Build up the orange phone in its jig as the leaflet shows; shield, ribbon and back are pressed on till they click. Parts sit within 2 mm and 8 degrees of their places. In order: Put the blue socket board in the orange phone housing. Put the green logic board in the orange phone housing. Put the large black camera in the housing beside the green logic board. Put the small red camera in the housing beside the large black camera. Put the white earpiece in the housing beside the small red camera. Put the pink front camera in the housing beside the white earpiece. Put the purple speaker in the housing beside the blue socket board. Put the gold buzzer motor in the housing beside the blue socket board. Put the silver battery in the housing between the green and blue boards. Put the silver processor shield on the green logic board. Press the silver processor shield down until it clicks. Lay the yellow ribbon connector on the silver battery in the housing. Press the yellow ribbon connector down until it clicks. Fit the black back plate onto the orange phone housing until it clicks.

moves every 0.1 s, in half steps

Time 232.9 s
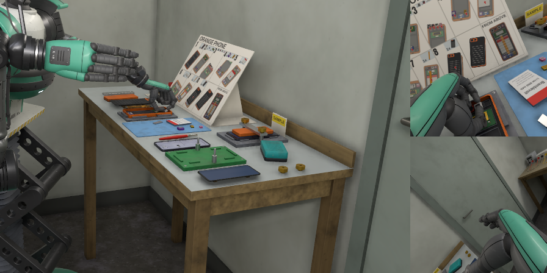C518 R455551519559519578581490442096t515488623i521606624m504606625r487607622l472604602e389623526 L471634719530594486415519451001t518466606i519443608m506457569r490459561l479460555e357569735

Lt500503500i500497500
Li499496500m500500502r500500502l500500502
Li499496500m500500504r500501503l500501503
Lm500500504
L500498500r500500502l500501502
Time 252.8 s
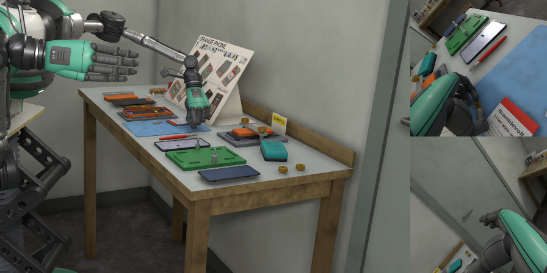C518 R455551519559519578581490442096t515488623i521606624m504606625r487607622l472604602e389623526 L496637684498600505469495595009t518470606i518436608m506456575r490460566l479461560e416562728

hold
hold
Lt500495500i501505500
L500500500
Li500505500
Lt500499500
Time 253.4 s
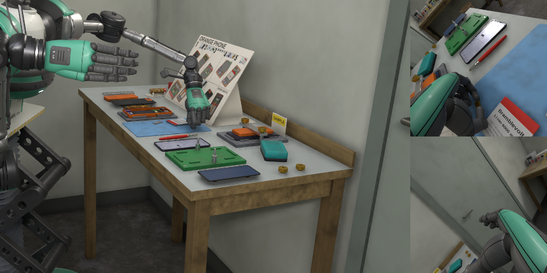C518 R455551519559519578581490442096t515488623i521606624m504606625r487607622l472604602e389623526 L496637684498600505469495595004t518467607i518440608m506456575r490460566l479461560e416562728

Lt500500499i500502499m500500499r500500499l500500499
Lm500500497r500500497l500500498
L500496500t500498499i501504499l500500497
L500490500i500503499m500500497r500500497
L494480500501504502500m500500497r500499498l500499498
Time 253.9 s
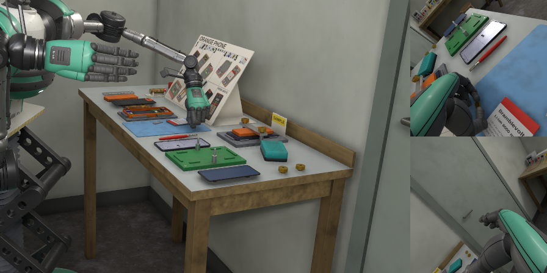C518 R455551519559519578581490442096t515488623i521606624m504606625r487607622l472604602e389623526 L496636684498600505469495595004t518468607i518441608m506456572r490460563l479461557e416562728

L486470503502512504500m500500497
L475468508500524506500r500499499l500499499
L461472511499532509500
L453480513500538511500
L450484514500540511500
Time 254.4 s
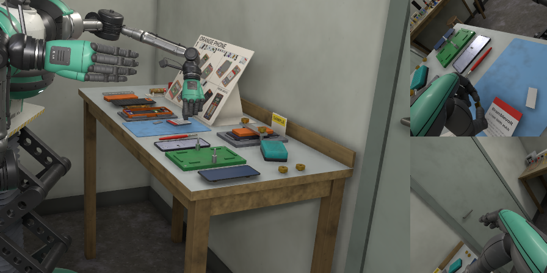C518 R455551519559519578581490442096t515488623i521606624m504606625r487607622l472604602e389623526 L489630686494600506489493599004t518468607i518441608m506456569r490459561l478460555e415560729

L449488512500540511500e496492502
L447490513498538512500e496492502
L448492515498538512500e496492502
L446496516499538513500
L448496515499540513500
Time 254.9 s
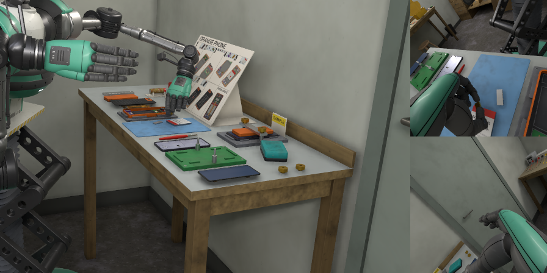C518 R455551519559519578581490442096t515488623i521606624m504606625r487607622l472604602e388623526 L477628690489599508520494598004t518468607i518441608m506456569r490459561l478460555e413559730

L448496515496538512500
L448498515496538512500
L447500513496538512500
L447500513495540515500
L447500513495538513500
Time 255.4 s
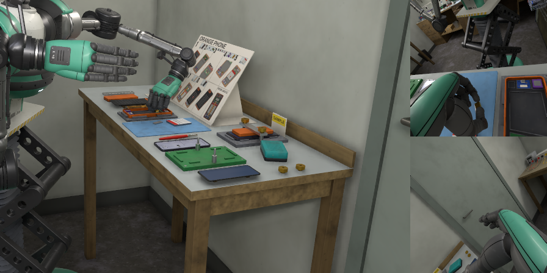C518 R455551519559519578581490442096t515488623i521606624m504606625r487607622l472604602e388623526 L462627694481598511555501584004t518468607i518441608m506456569r490459561l478460555e412560730

L448502515495538513500
L448502515495538513500
L448504515493538514500
L447506513493536514500
L451510513493534514500
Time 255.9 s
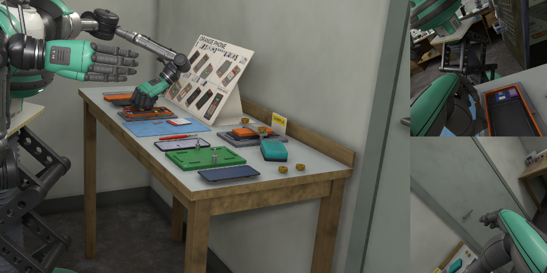C518 R455551519559519578581490442096t515488623i521606624m504606625r487607622l472604602e388623526 L448628697475596513578513561004t518468607i518441608m506456569r490459561l478460555e410561731

L457514511494530511500
L471514508497520508500
L484506504498510505500
hold
L500500500500500500500
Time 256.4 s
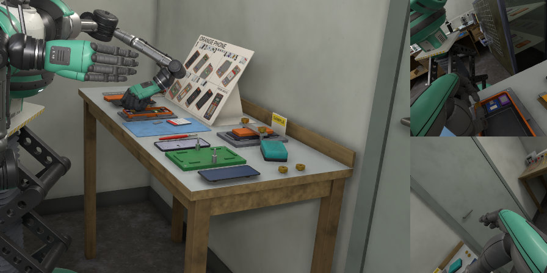C518 R455551519559519578581490442096t515488623i521606624m504606625r487607622l472604602e388623526 L442630699471595514586519548004t518468607i518441608m506456569r490459561l478460555e409562732

hold
L500502500
L499512503502500499500
L497522503e504500498
L497520503502500499500e504496498
hold
